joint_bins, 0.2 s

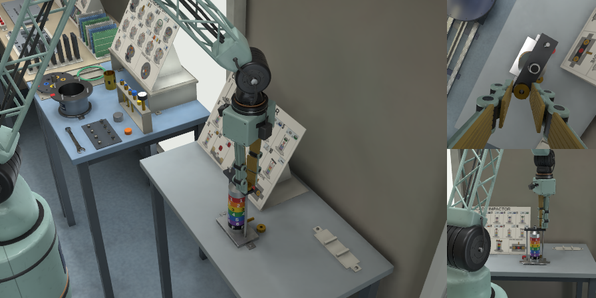R joints 24 25 115 0 41 45, 625 -271 1083, 0 0 -100, 94 35 0, 32. Torso joints 152. Camera 6 -1200 2047, 40 68 -61, 86 -51 0

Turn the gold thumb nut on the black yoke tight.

128 128 128 128 128 65 46 128
